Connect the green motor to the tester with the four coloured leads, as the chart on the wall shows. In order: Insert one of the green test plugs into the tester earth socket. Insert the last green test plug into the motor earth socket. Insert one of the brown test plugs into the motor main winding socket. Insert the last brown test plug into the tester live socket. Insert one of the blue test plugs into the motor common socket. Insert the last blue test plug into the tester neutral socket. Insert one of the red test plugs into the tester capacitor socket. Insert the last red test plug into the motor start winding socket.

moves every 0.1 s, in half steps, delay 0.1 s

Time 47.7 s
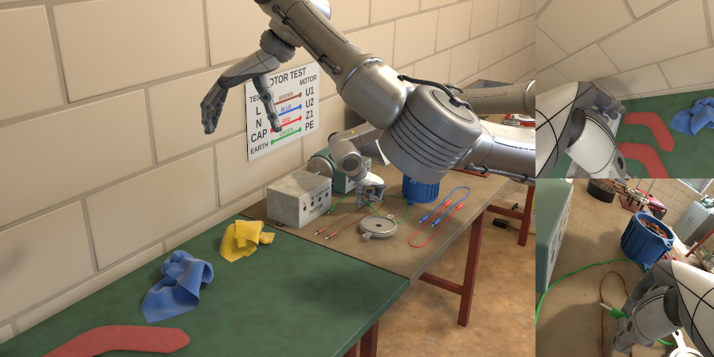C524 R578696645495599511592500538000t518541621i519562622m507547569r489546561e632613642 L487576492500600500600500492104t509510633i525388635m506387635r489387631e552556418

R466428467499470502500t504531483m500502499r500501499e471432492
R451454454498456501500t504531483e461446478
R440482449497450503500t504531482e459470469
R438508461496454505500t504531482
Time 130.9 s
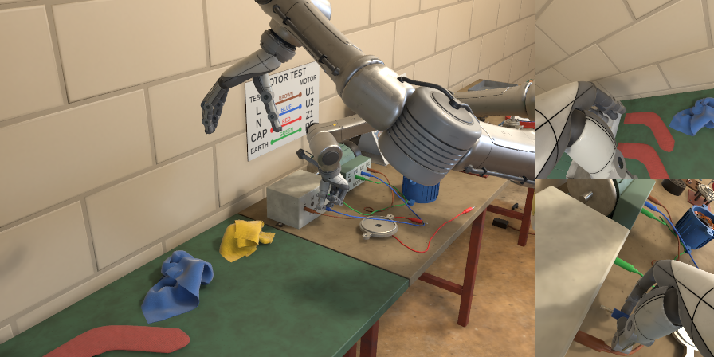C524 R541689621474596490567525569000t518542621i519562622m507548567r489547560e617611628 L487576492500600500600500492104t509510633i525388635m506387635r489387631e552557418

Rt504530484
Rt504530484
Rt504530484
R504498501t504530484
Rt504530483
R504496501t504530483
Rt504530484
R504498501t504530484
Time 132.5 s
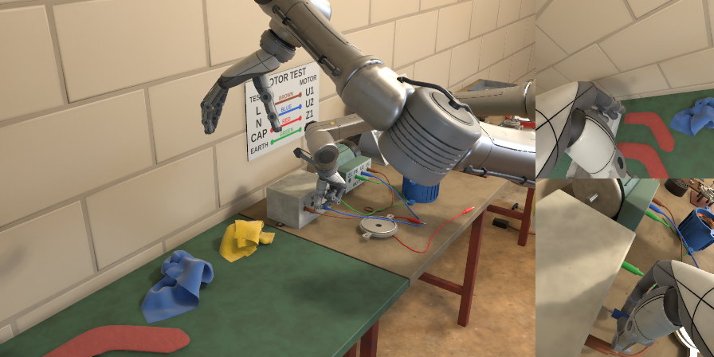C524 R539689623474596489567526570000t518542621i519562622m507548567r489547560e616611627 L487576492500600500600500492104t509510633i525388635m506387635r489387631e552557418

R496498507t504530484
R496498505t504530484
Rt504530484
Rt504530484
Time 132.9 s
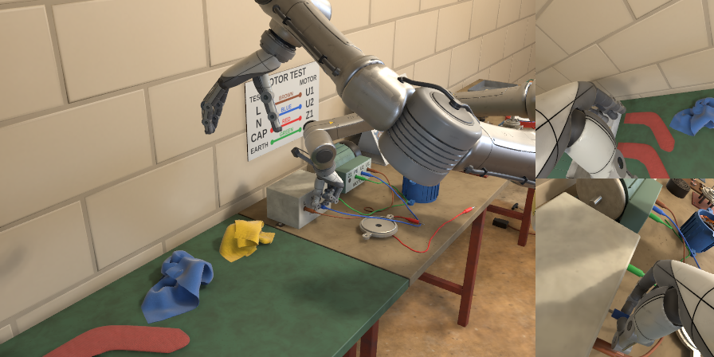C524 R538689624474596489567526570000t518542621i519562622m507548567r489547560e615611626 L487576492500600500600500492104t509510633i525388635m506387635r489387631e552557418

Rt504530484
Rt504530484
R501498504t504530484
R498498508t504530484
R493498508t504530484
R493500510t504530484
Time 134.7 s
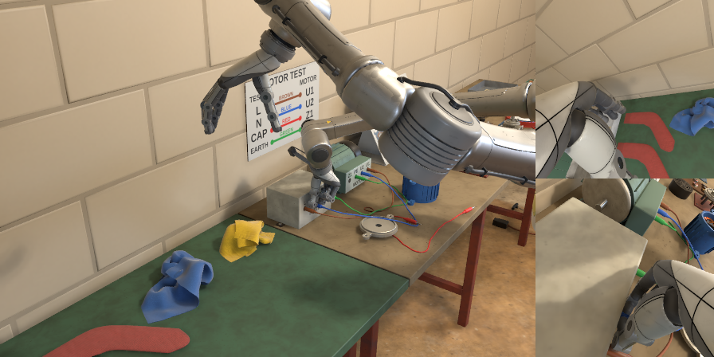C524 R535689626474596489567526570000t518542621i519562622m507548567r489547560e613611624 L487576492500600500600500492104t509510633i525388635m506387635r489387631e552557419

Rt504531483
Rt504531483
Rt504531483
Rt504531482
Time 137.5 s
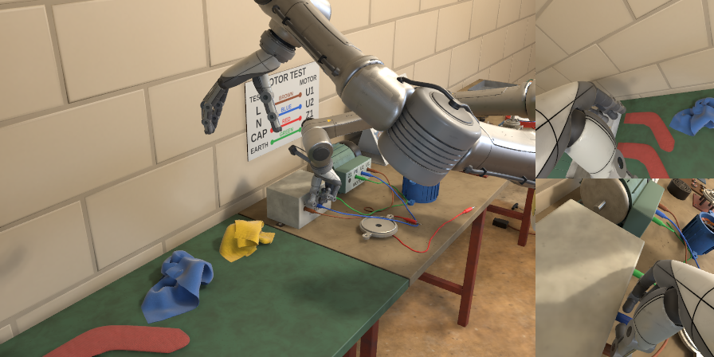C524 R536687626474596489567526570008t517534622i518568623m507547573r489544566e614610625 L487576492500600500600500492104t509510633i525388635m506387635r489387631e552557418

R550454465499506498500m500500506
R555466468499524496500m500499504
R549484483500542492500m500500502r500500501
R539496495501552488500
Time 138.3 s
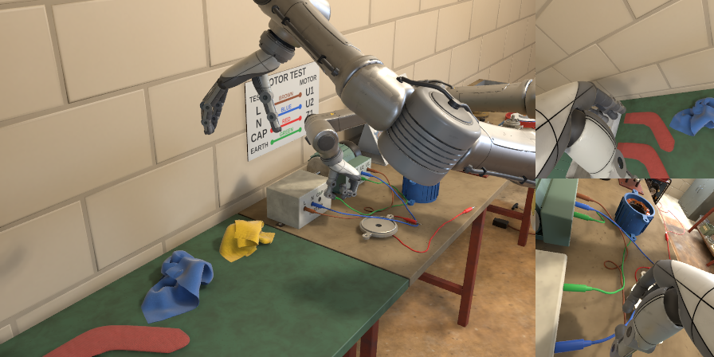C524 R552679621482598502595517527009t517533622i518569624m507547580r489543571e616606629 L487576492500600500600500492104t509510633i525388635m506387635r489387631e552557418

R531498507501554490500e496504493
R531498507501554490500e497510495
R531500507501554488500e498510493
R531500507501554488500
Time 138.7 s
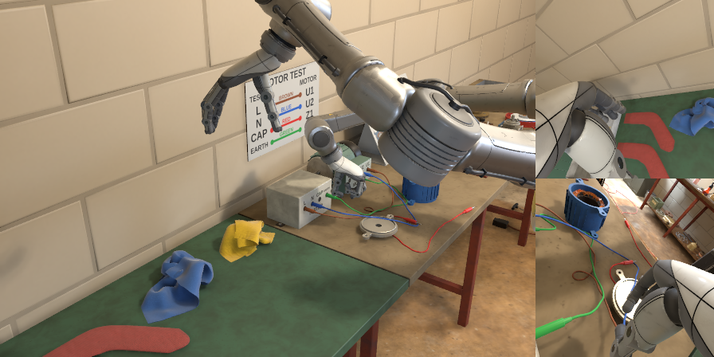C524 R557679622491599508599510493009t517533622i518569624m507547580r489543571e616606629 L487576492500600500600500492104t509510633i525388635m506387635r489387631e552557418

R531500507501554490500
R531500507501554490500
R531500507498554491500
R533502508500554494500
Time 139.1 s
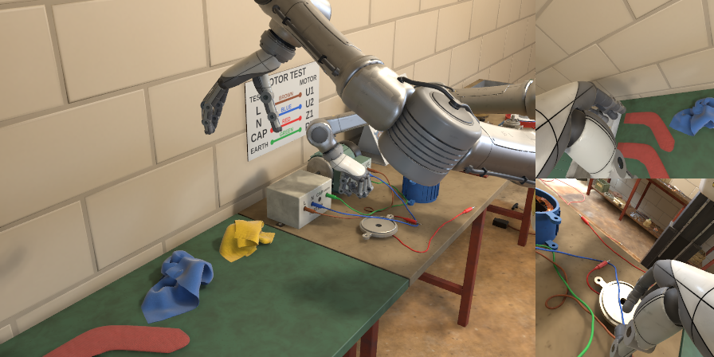C524 R564680624504599511586502449009t517533622i518569624m507547580r489543571e618609631 L487576492500600500600500492104t509510633i525388635m506387635r489387631e552557418

R533500508499554498500
R533500508498556499500
R535500508500556500500
R535500508500554500500
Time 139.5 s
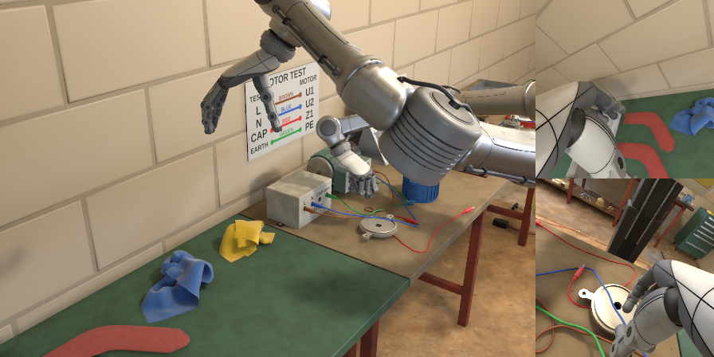C524 R571680625510599507559500419009t517533622i518569624m507547580r489543571e628613639 L487576492500600500600500492104t509510633i525388635m506387635r489387631e552557418

R535500508499554502500
R533500508499556502500
R535500508498556501500
R535500508498556501500
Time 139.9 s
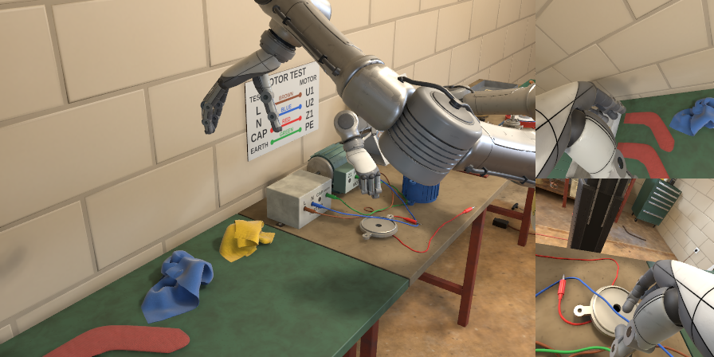C524 R578680626512599504522501402009t517533622i518569624m507547580r489543571e643616649 L487576492500600500600500492104t509510633i525388635m506387635r489387631e552557418

R535500510499556502500e579520529
R535502508499554502500
R537504509498554499500
R541512510498556499500
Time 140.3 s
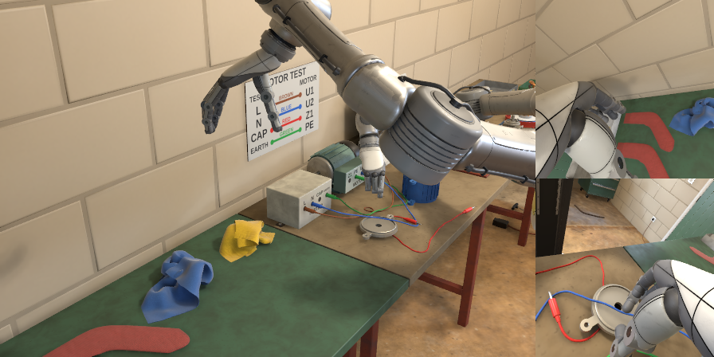C524 R585681628512599498481501402009t517533622i518569624m507547580r489543571e661619656 L487576492500600500600500492104t509510633i525388635m506387635r489387631e552557418

R547522512499556502500
R555536512499552502500
R559546513499548502500
R551544511499540502500
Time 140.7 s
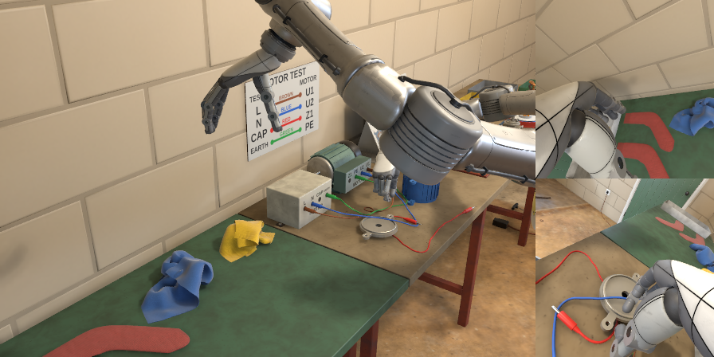C524 R594687630511599493444500417009t517533622i518569624m507547580r489543571e681620660 L487576492500600500600500492104t509510633i525388635m506387635r489387631e552557418

R538534507500528500500
R520520504500516500500
hold
R502500499
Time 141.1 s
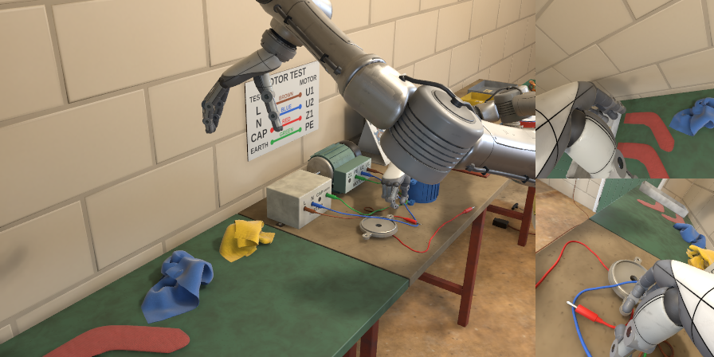C524 R601693632509599492430500429009t517533622i518569624m507547580r489543571e693621660 L488576492500600500600500492104t509510633i525388635m506387635r489387631e552557418

hold
hold
hold
hold
R501498498
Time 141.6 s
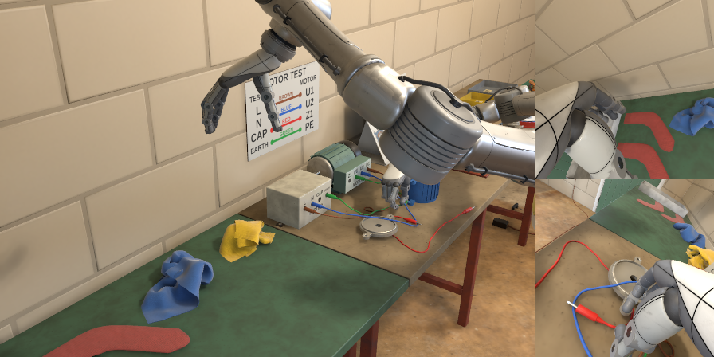C524 R601693632509599492430500429009t517533622i518569624m507547580r489543571e694621660 L488576492500600500600500492104t509510633i525388635m506387635r489387631e552557418

hold
hold
hold
R509504490
R521510479
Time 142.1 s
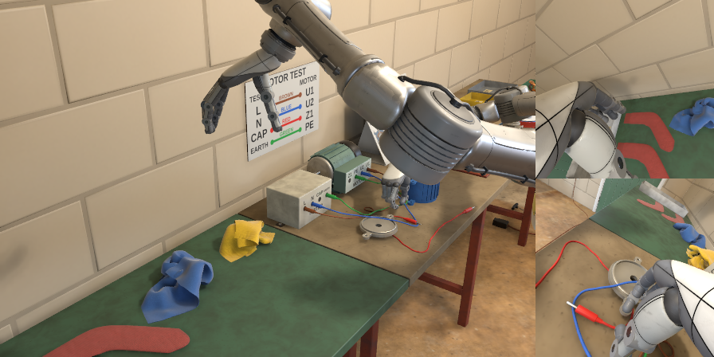C524 R601693632509599492430500428009t517533622i518569624m507547580r489543571e693621660 L487576492500600500600500492104t509510633i525388635m506387635r489387631e552557418

R534518468
R538522461
R530528469
R517530484
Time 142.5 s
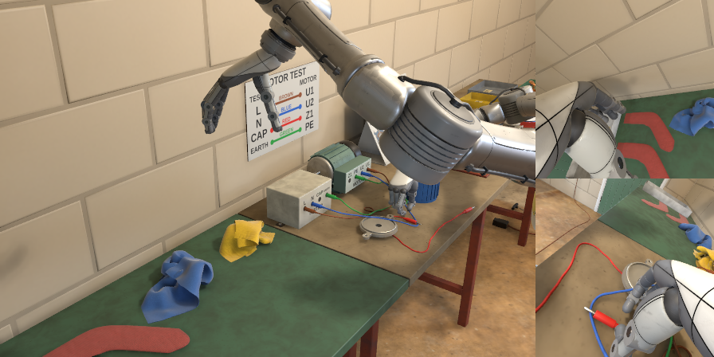C524 R606696627509599492430500428009t517533622i518569624m507547580r489543571e698622660 L487576492500600500600500492104t509510633i525388635m506387635r489387631e552557418

R508528494
R503522497
R501512498
hold
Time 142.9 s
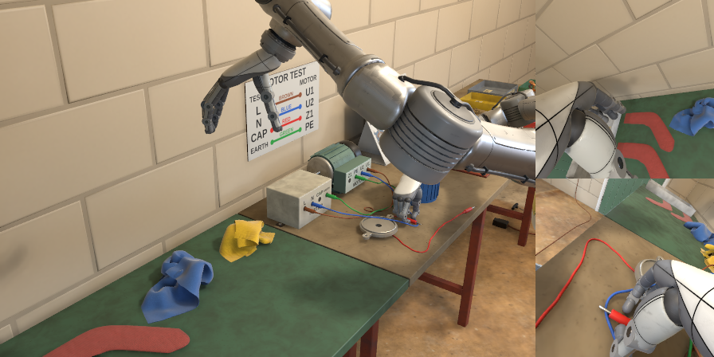C524 R608703624509599492430500428009t517533622i518569624m507547580r489543571e699625658 L487576492500600500600500492104t509510633i525388635m506387635r489387631e552557418

Rt500499501i500496500
Ri500495500
Ri500495500
Ri501495500
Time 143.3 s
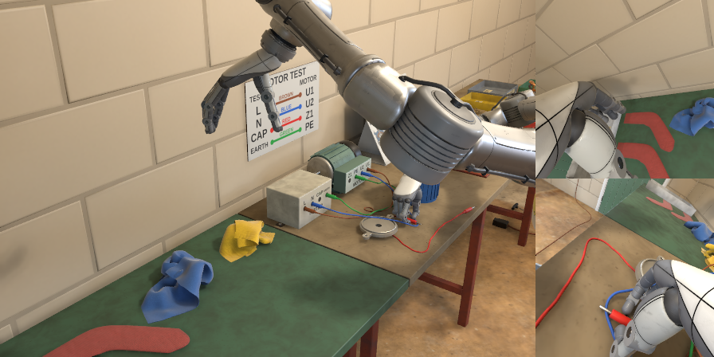C524 R608703624509599492430500428008t517532622i518566624m507547580r489543571e698625658 L488576492500600500600500492104t509510633i525388635m506387635r489387631e552557418

Ri501495500
Ri501494500
Ri500494499
Rt501509498i501492496m500500499r500500499
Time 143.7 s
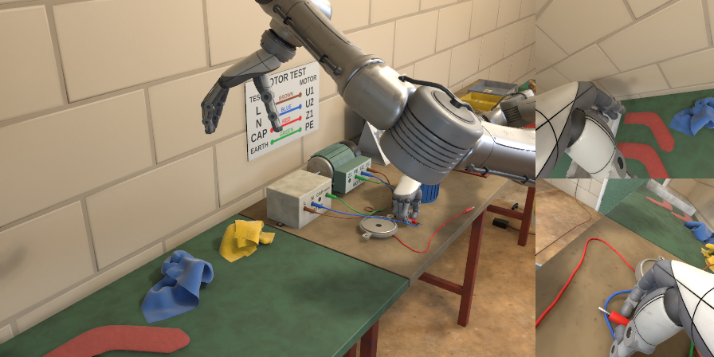C524 R608703623509599492430501428005t517532622i519560624m507547580r489543571e698625658 L487576492500600500600500492104t509510633i525388635m506387635r489387631e552557418

Rt502522493i504482488m500500497r500500497
Rt504533485i507474478m500500496
Rt504535483i507473477r500500497
Rt504534484m500500497r500500497
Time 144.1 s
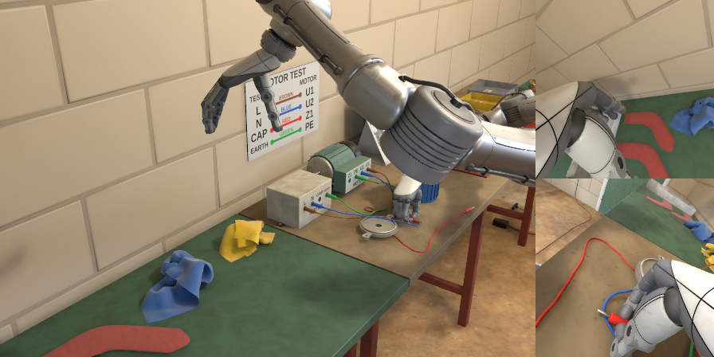C524 R608703624509599492430501428000t517535621i520555622m507547577r489544569e699625658 L488576492500600500600500492104t509510633i525388635m506387635r489387631e552557418

Rt504533484m500500497r500500497
Rt504533484m500500497r500500497
Rt504533484m500500497r500501497
Rt504533484i507472477m500500497r500501497
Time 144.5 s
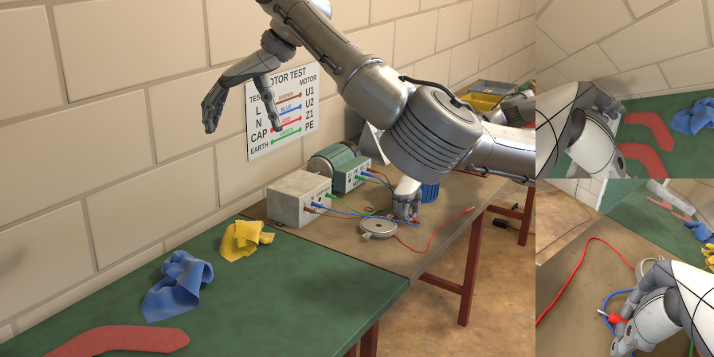C524 R608703624509599492430500428000t517536621i520555622m507547573r489544565e699625658 L488576492500600500600500492104t509510633i525388635m506387635r489387631e552557418

R502496499t504533484m500500497r500501497
R502482499t504533484m500500497r500501498
R499470502499492502500t504533483m500501498
R498460508499480502500t504533483r500502499
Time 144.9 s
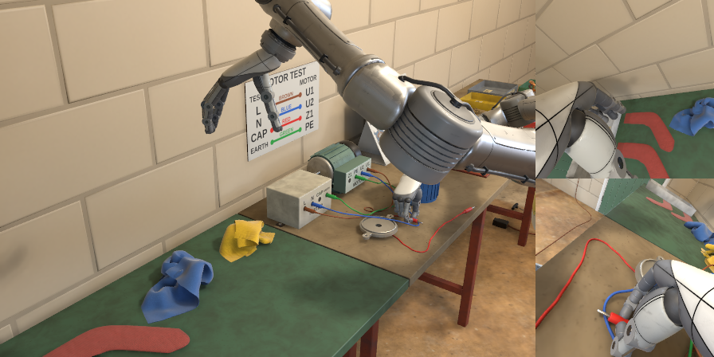C524 R608702624509599492430500428000t517536622i520556623m507547569r489545561e699624659 L487576492500600500600500492104t509510633i525388635m506387635r489387631e552557418

R493464517498466499500t504533483m500501499
R489476522500454500500t504533483
R486488525500446500500t504533483
R488490526501444498500t504533483
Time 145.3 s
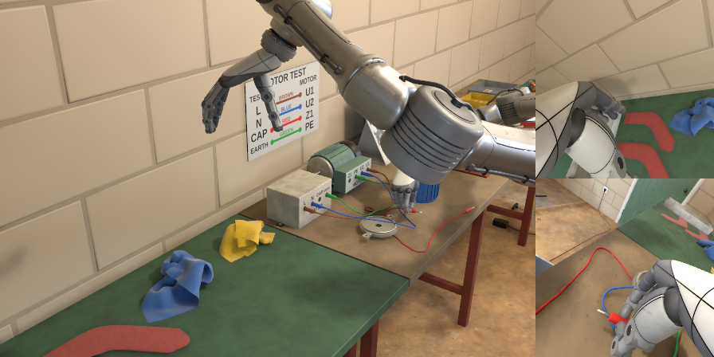C524 R607695627510599494448499414000t517536622i520556623m507549568r489547560e693623660 L488576492500600500600500492104t509510633i525388635m506387635r489387631e552557418

R488490526501444498500t504533483
R488488526501444498500t504533483
R488488526502446501500t504533483
R488490526502446501500t504533483
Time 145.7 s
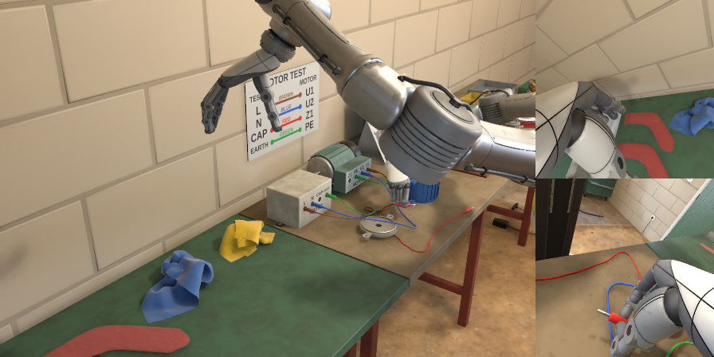C524 R604693633512599498487499401000t517536622i520556623m507549568r489547560e679623659 L487576492500600500600500492104t509510633i525388635m506387635r489387631e552557418

R487490523502444499500t504533483
R484488520502444499500t504533483
R478486517502444499500t504533483
R473486513501444498500t504533483
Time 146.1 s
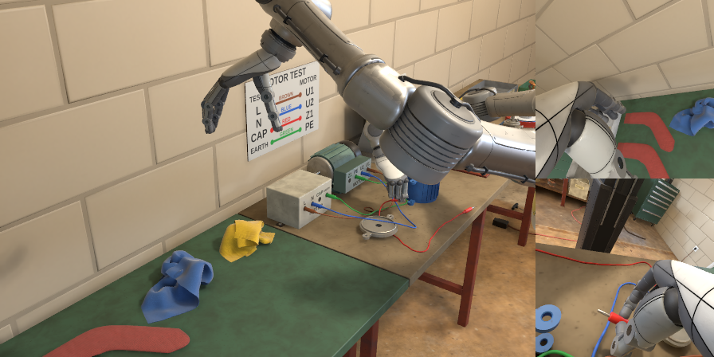C524 R601691638511599503527500404000t517536622i520556623m507549568r489547560e666621657 L487576492500600500600500492104t509510633i525388635m506387635r489387631e552557418

R471486508501444498500t504533483
R465486504502444501500t504533483
R463484504502446501500t504533483
R463484506502446501500t504533483e425466472
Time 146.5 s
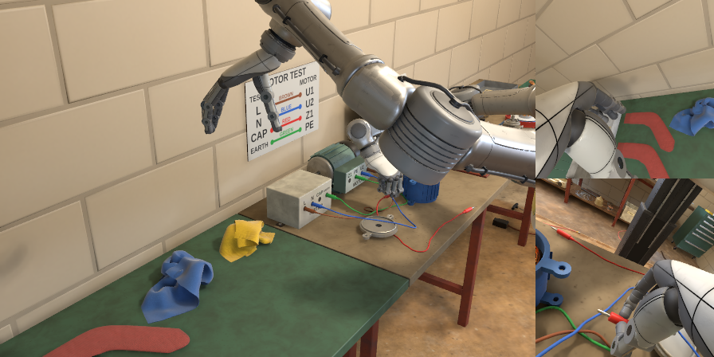C524 R594689641509599507563499423000t517536622i520556623m507549568r489547560e651617652 L487576492500600500600500492104t509510633i525388635m506387635r489387631e552557418

R465486504502444501500t504533483e429458471
R465484504502444501500t504533483e432456470
R462484501502444501500t504533483e435464466
R461486497502446501500t504533483e444466465
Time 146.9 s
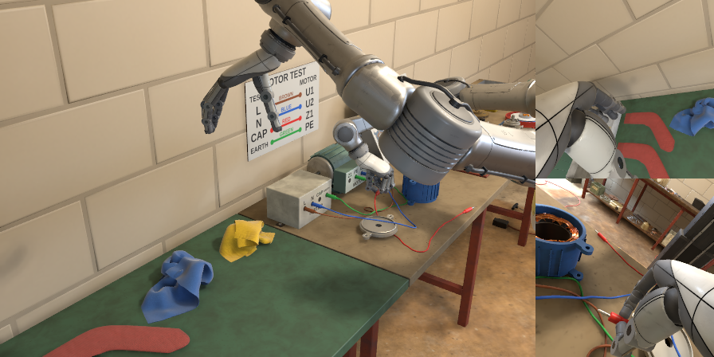C524 R586686642506599510589500454000t517536622i520556623m507549568r489547560e637609647 L487576492500600500600500492104t509510633i525388635m506387635r489387631e552557418

R461488491502446501500t504533483e444466463
R459492484502446501500t504533483
R455494474500444500500t504533483
R451496469500444500500t504533483
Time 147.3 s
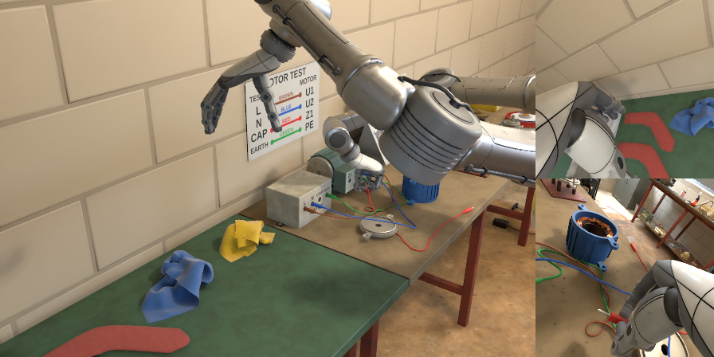C524 R577684640501599512600500493000t517536622i520556623m507549568r489547560e626602640 L487576492500600500600500492104t509510633i525388635m506387635r489387631e552557418

R449496466499446502500t504533483
R452496465501446502500t504533483
R452498465502446501500t504533483i507471476
R450498465500446500500t504533483
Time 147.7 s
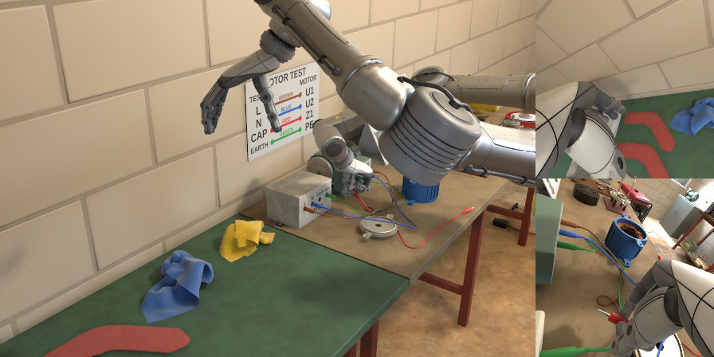C524 R565683633496599511594500534000t517536622i520556623m507549568r489547560e618599633 L487576492500600500600500492104t509510633i525388635m506387635r489387631e552557418

R452506471498448506500t504533483
R456518485495454511500t504533483
R463526504494466515500t504533483
R472522517494480513500t504533483
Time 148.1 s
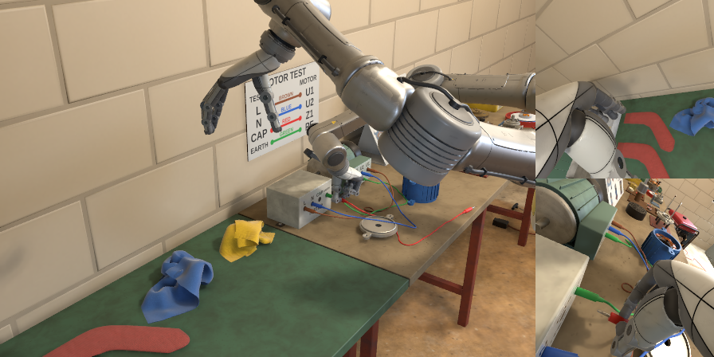C524 R554685627490599507575503566000t517537622i520556623m507549568r489547560e613597627 L487576492500600500600500492104t509510633i525388635m506387635r489387631e552557418

R484512518495492509500t504533483
R495504511t504533483
Rt504533483
Rt504533483
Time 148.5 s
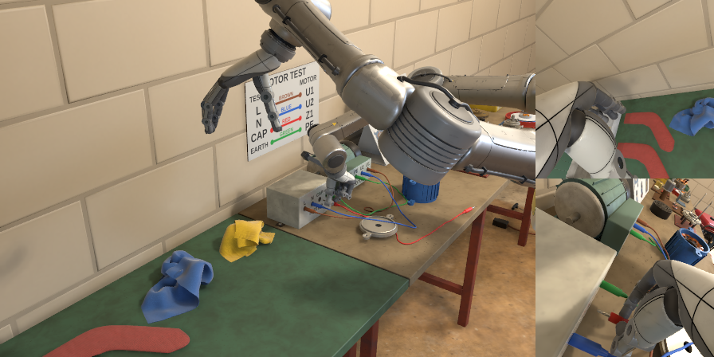C524 R549689630483599503568510573000t517537622i520556623m507549568r489547560e614598628 L487576492500600500600500492104t509510633i525388635m506387635r489387631e552557418

Rt504533483
R501498502t504533483
R498500506500502500500t504533483
R496500507t504533483
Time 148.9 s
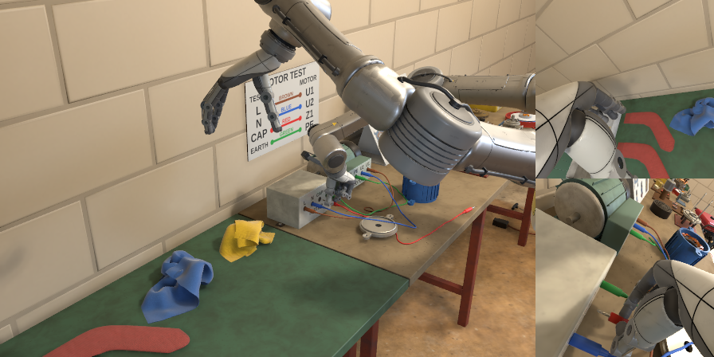C524 R549689630483598503568510573000t517537622i520556623m507549568r489547560e614598628 L487576492500600500600500492104t509510633i525388635m506387635r489387631e552557418

R494498507t504533483
R494496507t504533483
R496498507t504533483
R496498507t504533483
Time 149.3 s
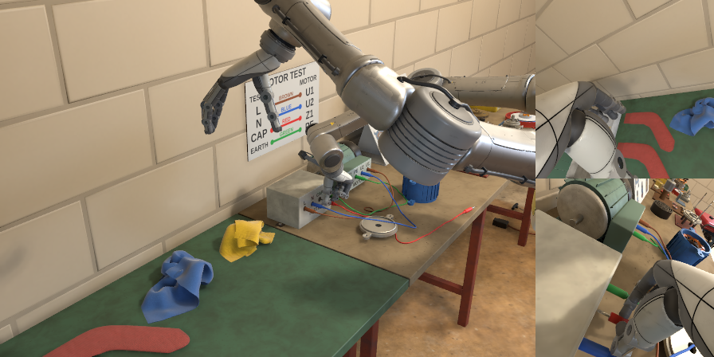C524 R547689631483599503569510572000t517537622i520556623m507549568r489547560e613599627 L487576492500600500600500492104t509510633i525388635m506387635r489387631e552557418

R496498507t504533483
R496498505t504533483
Rt504533483
Rt504533483
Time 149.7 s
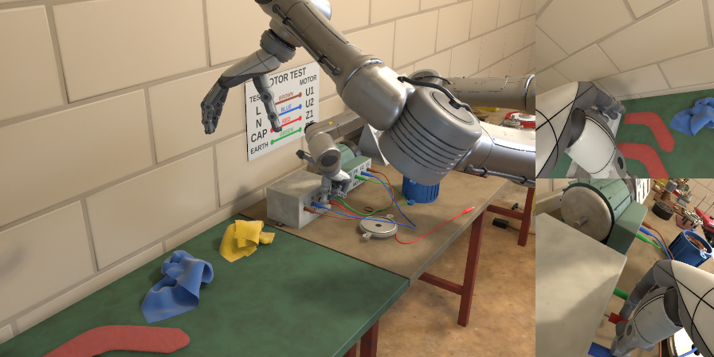C524 R546689633483599503569510572000t517537622i520556623m507549568r489547560e612600626 L487576492500600500600500492104t509510633i525388635m506387635r489387631e552557418

Rt504533483
Rt504532483
R499498502t504532483
R496498505t504532483
R493498508t504532483
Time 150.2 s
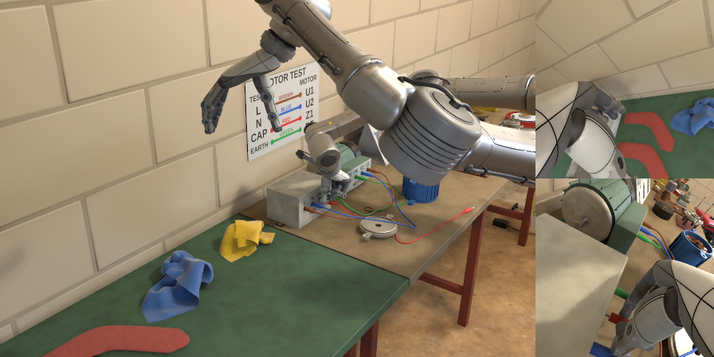C524 R545689633483599503569510572000t517537622i520556623m507549568r489547560e612600625 L487576492500600500600500492104t509510633i525388635m506387635r489387631e552557418

R493498510t504532483
R493498508t504532483
R493498510t504532483
R490498512t504532483
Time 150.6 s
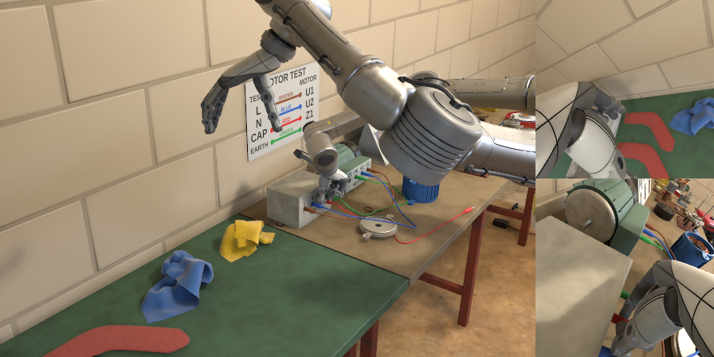C524 R544689634483599503569510572000t517537622i520556623m507549568r489547560e611600624 L488576492500600500600500492104t509510633i525388635m506387635r489387631e552557418

R488498513t504532483
R490498512t504532483
Rt504532483
R495498509t504532483
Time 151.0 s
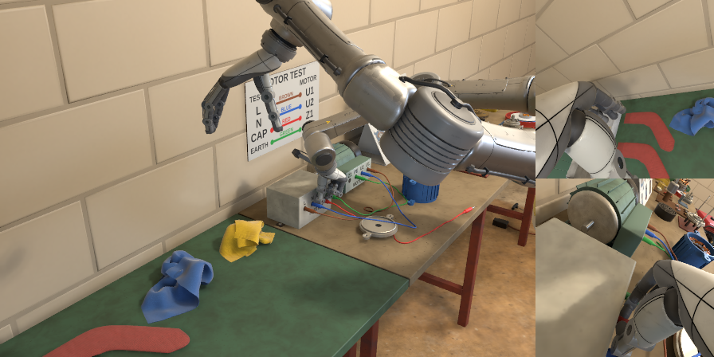C524 R543689635483599503569510572000t517537622i520556623m507549568r489547560e611601623 L488576492500600500600500492104t509510633i525388635m506387635r489387631e552557419

R498498506t504532483
R501498502t504532483
R504498501t504532483
R506498500t504532483
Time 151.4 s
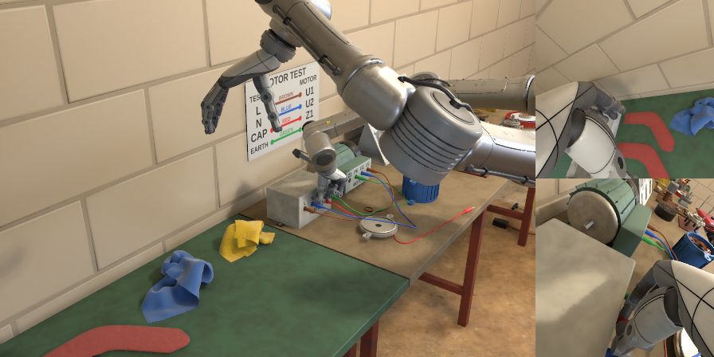C524 R543689635483598503569510572000t517537622i520556623m507549568r489547560e611601623 L487576492500600500600500492104t509510633i525388635m506387635r489387631e552557419

Rt504533483
Rt504533483
Rt504533483
Rt504533482
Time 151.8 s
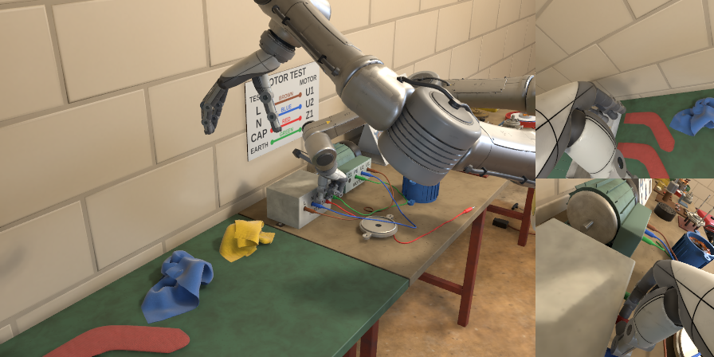C524 R543689635483598503569510572000t517537622i520556623m507549568r489547560e611600624 L487576492500600500600500492104t509510633i525388635m506387635r489387631e552557418

Rt504533482
Rt504533483
R506498502t504533483
Rt504533483
Rt504533483
Rt504533483
Rt504533483
Rt503526488i505477483
R504498499t501509497i502491495
Rt500499500i500501500
R501498496
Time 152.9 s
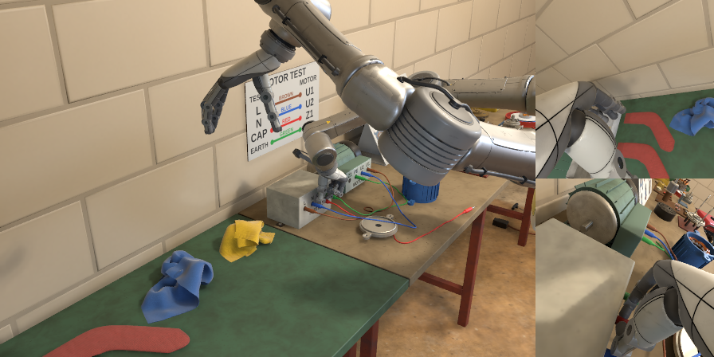C524 R543689635483599503569510572000t517536622i520556623m507549568r489547560e611600624 L487576492500600500600500492104t509510633i525388635m506387635r489387631e552557418

R500496494
R502482492t500500499i500500499
R508466488t500497500i500502499
R528456475500502500500t499496500i499506499m500499504r500499503
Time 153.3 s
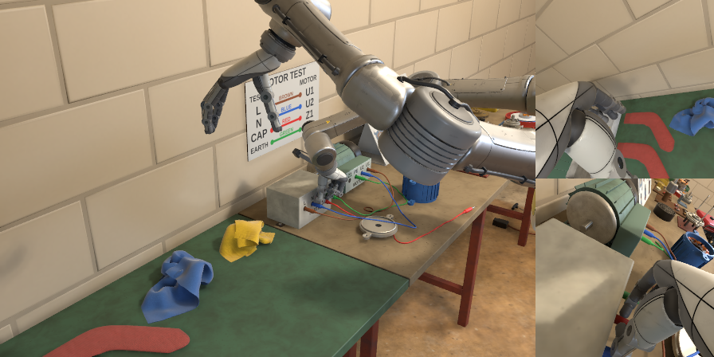C524 R543688634483599503569510572003t517535622i520559624m507549568r489547560e611600624 L487576492500600500600500492104t509510633i525388635m506387635r489387631e552557418

R552456465500506500500t500499500i499507500m500499506r500497506
R579470471501520498500t500497500i499508501m499500506r500497507
R598486485499538498500t500498500m499500507r500498507
R607498498497548495500t500499500m500500506
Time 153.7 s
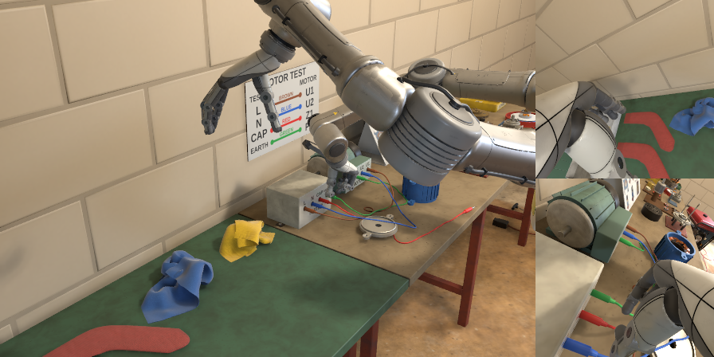C524 R552679628483598505573509568009t517532622i519566623m507548573r489544566e616592631 L487576492500600500600500492104t509510633i525388635m506387635r489387631e552557418

R607502504497552495500t500501500m500499504r500500503
R607502504497556495500t500502500m500500502
R607502504498556493500
R609502505498556493500m500500501
